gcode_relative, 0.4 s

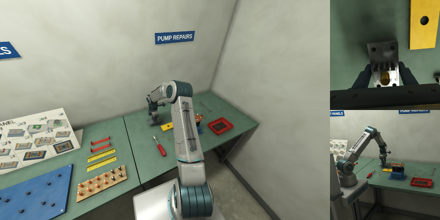R 651 -22 43, 0 0 -100, -100 -9 0, 58. Base. Head -20 41. Camera 3 121 726, 71 -26 -66, -35 -94 0

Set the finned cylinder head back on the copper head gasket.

G91 G1 X-24.0 Y-33.7 Z88.1 A0.0 B0.0 C0.0 S47.6
